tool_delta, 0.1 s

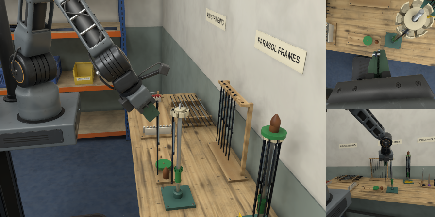R -32 379 811, 49 84 24, 43 0 -90, 2. Camera 654, 0 41 91, 100 0 0

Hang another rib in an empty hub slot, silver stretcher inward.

R500545504502499496498
